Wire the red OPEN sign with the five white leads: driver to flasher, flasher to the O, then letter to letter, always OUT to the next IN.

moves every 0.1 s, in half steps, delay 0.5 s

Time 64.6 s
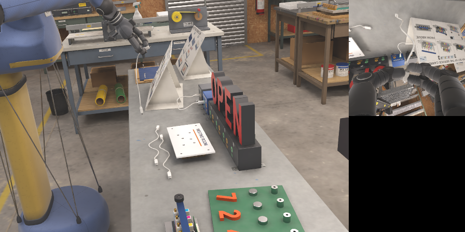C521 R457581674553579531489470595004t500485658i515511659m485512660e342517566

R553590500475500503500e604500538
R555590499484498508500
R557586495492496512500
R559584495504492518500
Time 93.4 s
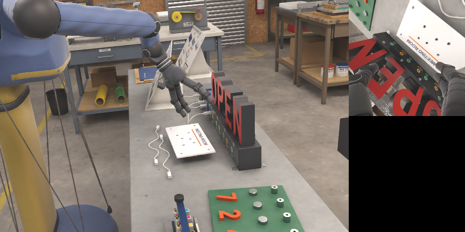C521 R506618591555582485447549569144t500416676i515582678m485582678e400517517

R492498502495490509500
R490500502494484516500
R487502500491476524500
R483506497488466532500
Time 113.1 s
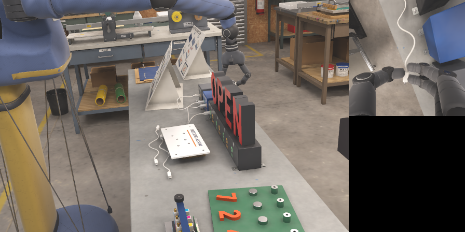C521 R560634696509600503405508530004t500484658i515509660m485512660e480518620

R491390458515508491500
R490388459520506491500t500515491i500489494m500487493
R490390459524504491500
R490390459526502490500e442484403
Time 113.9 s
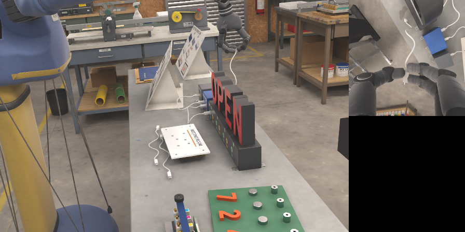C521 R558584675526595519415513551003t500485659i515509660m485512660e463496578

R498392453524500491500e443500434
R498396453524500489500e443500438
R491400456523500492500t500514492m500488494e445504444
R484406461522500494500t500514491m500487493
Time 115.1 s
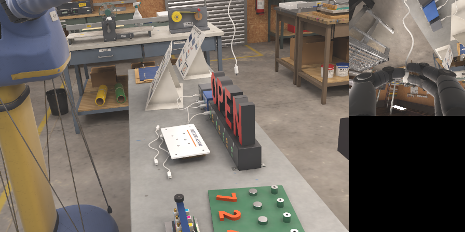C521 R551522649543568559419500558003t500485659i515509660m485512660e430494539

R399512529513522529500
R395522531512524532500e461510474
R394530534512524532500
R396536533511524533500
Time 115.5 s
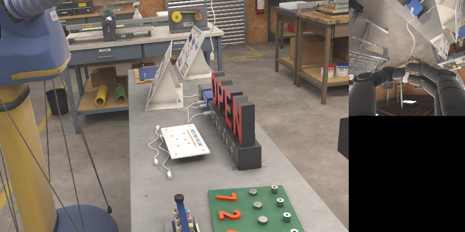C521 R533513649543565563429480568003t500485659i515508660m485512660e419496530

R398544532511526533500
R402550530511526533500
R408558529511526533500e476516487
R416566528508526532500e477512484
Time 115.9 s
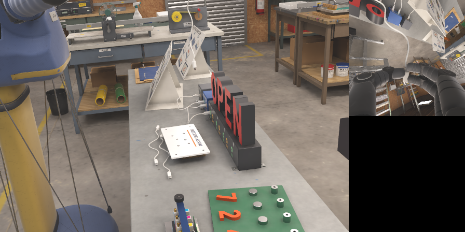C521 R511518655540567562450459576003t500485659i515508660m485512660e411498525

R423572525508526532500
R433578522508528532500
R443580520507528530500
R452580516506526528500
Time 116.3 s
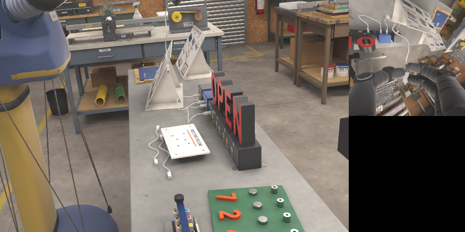C521 R490530661536572560479444580003t500485659i515508660m485512660e406501521

R461576511507524525500
R469570510506520522500e490522493
R477562508505518520500e493518494
R485556507504516518500e496520495
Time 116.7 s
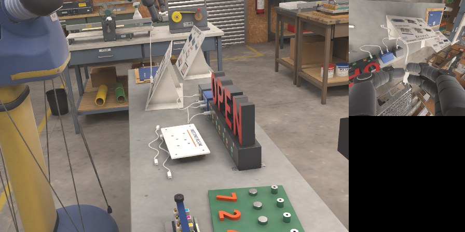C521 R476545664532575557506438578003t500485659i515508660m485512660e405503521

R493550503502514514500t500514492i500490494m500488494e496520495
R496540502502512510500t500511493i500492495m500490495e491514495
R497528503503508505500
R497518503502506504500
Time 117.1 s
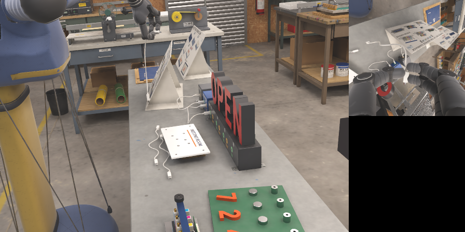C521 R468564667528578555534438571003t500485659i515508660m485512660e406509520

R496510502500504504500
hold
hold
hold
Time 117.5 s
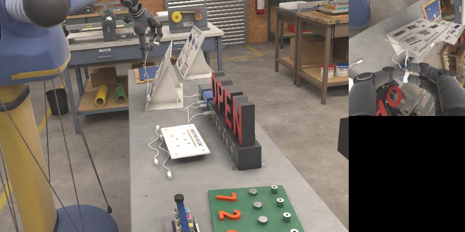C521 R468573667526579555545440566004t500485659i515508660m485512661e406512521

hold
hold
R498498505
hold
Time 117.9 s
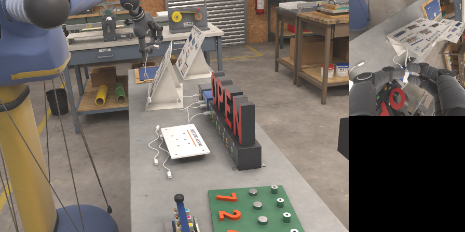C521 R468575667525580554548441565004t500485659i515508660m485512661e407512521

hold
hold
hold
hold
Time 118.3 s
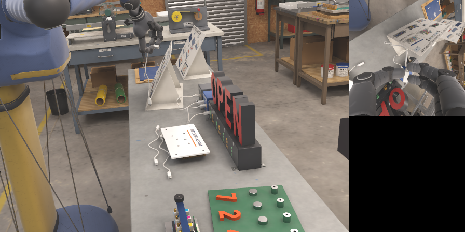C521 R468575667525580554547441565004t500485659i515508660m485512661e407512521

hold
hold
hold
hold
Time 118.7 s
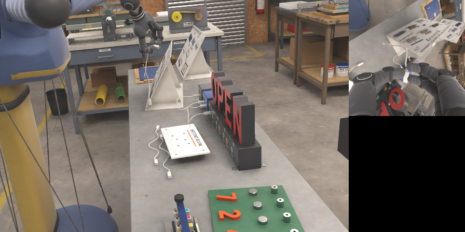C521 R468575667525580554547441565004t500485659i515508660m485512661e407512521

hold
hold
hold
R497504503
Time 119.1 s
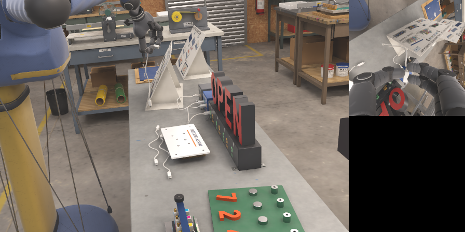C521 R468575667525580554547441565004t500485659i515508660m485512661e407512521

R497516503499500498500
R500530500497500497500
R505544496493500494500
R513560494486500489500
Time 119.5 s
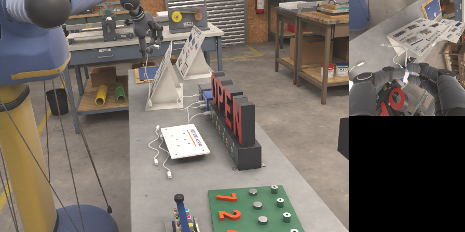C521 R468575667525580554547441565004t500485659i515508660m485512661e407512521

R520570491476498482500t500512493i500491495m500489495
R530580484468498478500t500513492i500490495m500488494e548512528
R536586479461498474500t500515491i500489494m500487493e562514538
R545584473457494474500e566526542
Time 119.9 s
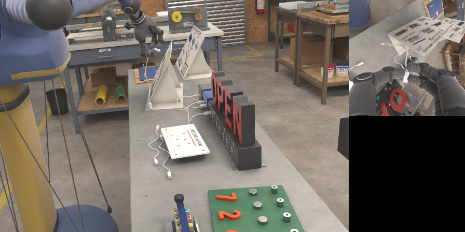C521 R469580667527581553546441566004t500485659i515508660m485512661e408514521

R550580470459488477500e554530541
R554580468464484484500e536526525
R555584466472480491500
R557578467479474498500
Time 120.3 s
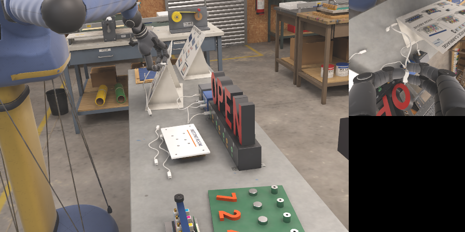C521 R475598663537585538538449577003t500485659i515508660m485512661e416517526

R557578465489468505500
R556572463499466512500
R553568462506468517500
R548562467511470519500e488512492
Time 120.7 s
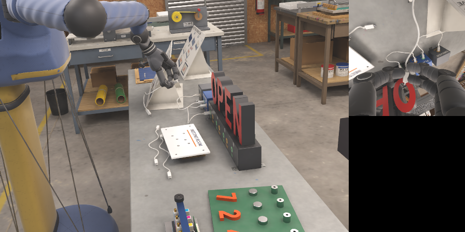C521 R487617656546587519522468592003t500485659i515508660m485512661e428523534

R543554469516472521500
R536544472521476521500
R529536473522482519500
R521526479518486516500
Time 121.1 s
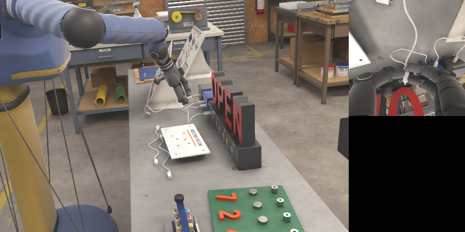C521 R501637647533591525499474596003t500485659i515508660m485512661e425531533

R516518486515490513500t500512493i500491495m500489495
R509512491511494510500m500490495
R506506493507496506500
hold
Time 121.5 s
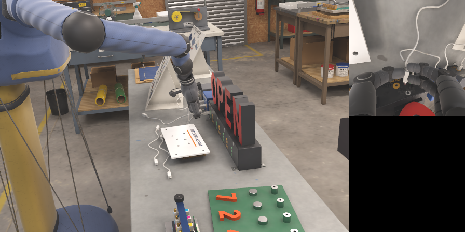C521 R509648641512590542487460591003t500485659i515508660m485512661e425534534

R498498501
hold
hold
Rm500489494
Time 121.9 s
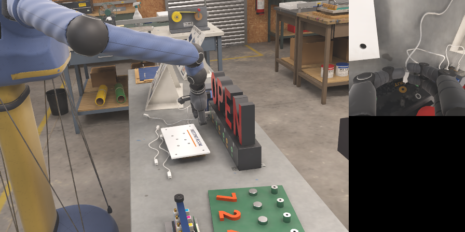C521 R512651638502586550485451586003t500485659i515508660m485512661e427536535

R502498504500498500500t500513492
R507498506499498503500i500490495
R511498506499498503500
R511500504
R508498503500498500500
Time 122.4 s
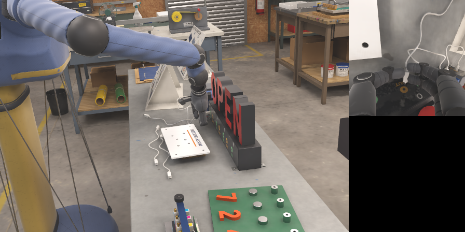C521 R512652638502586550485450586003t500485659i515508660m485512661e427536535

R508496503
R508496503
R508498503
R506496504
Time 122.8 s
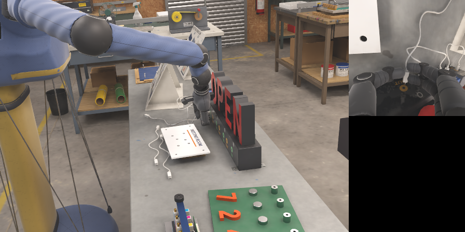C521 R514652639500586550484450585003t500485659i515508660m485512661e430536537

R505496502
R507494501t500515491i500489494m500487493
R508494503t500516490i500488493m500486493
R510494502t500518489i500486492m500485492
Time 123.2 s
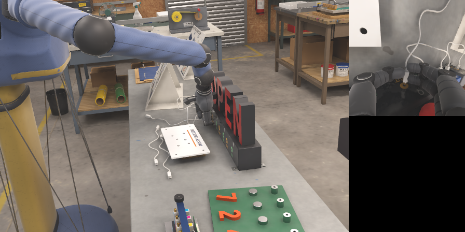C521 R517652639500586551484450585003t500485659i515508660m485512661e432537539

R512494501
R512494503
R515494504
R517494503
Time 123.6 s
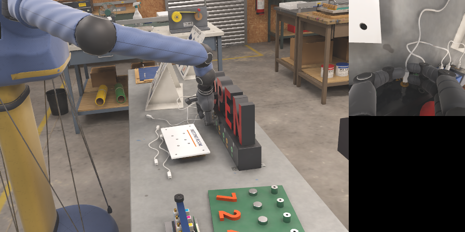C521 R518652639500586550484450585003t500485659i515508660m485512661e433537540

R519494502
hold
R513494505
hold
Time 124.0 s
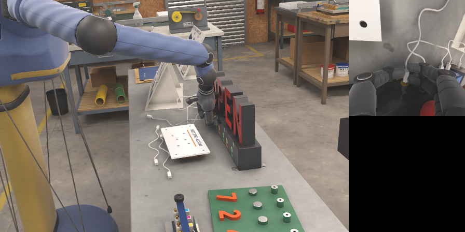C521 R518652639500586550484450585003t500485659i515509660m485512661e433537540

hold
R506494504
R499494503e499494498
R495494503
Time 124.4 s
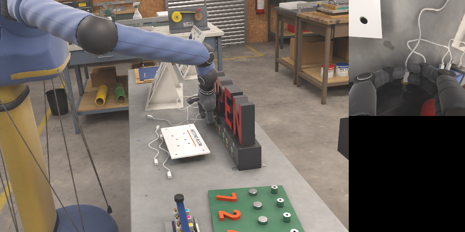C521 R519652639500586550484450585003t500485659i515508660m485512661e434537541

R493494503
hold
R495496503
hold
hold
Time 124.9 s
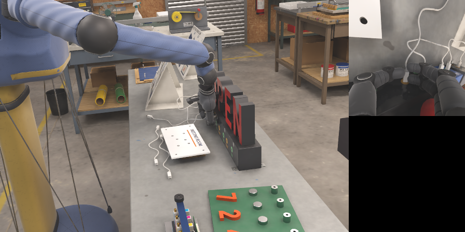C521 R519652639500586550484450585003t500485660i515508660m485512661e433536540

Rt500516489i500488493m500487492
Rt500507495i500498497m500496496
Rt500495499i500510499m500507498
Rt500491501i500514500m500511499
Rt500490501i500515501m500511500
Rt500494500i500508501m500507501
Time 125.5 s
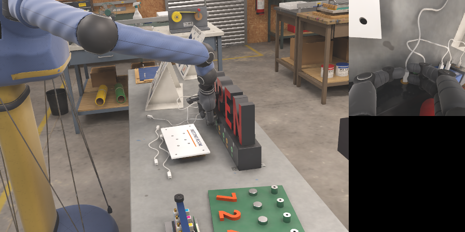C521 R519652639500586550484450585003t500484660i515508660m485512661e433536540

Rm500502500
Rt500501499
Ri500499500
hold
